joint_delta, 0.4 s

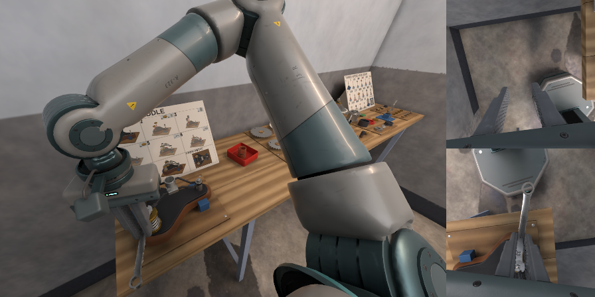R joints 130 18 -107 129 -61 66 123, 383 -30 135, 0 0 -100, 41 91 0, 13. L joints 109 50 -86 108 108 -103 53, 543 278 184, 0 0 -100, -14 -99 0, 44. Torso joints 574. Base. Head -38 35. Camera 124 -54 487, 64 -51 -57, -62 -79 0

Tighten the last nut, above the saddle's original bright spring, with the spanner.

R512486485484509484588487 B500500500 E500500
